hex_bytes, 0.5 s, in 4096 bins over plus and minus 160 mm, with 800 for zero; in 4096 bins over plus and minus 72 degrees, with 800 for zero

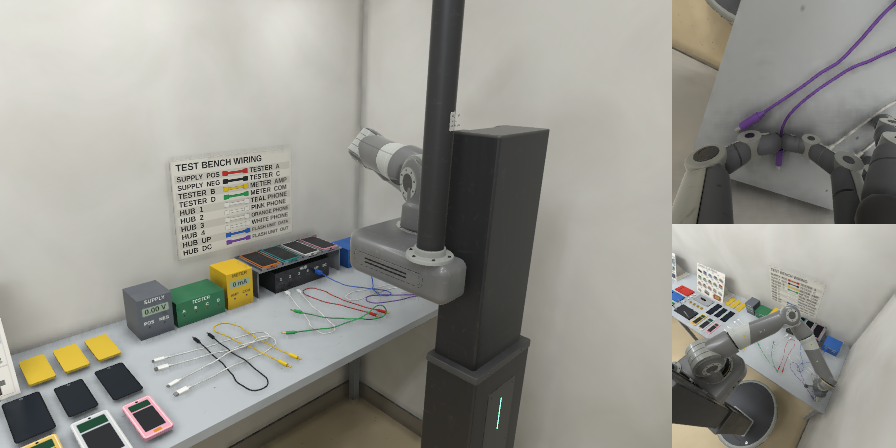R 365 717 1554, -5 100 2, -92 -5 39, 0, tips 0 -15 157, 30 116 164, 0 5 160, -30 118 162. Base. Camera 721, 0 30 96, 100 -1 0

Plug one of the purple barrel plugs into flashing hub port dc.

7FA80C6CE800800800FFF8008008008007A58388008008008007A883D800800800
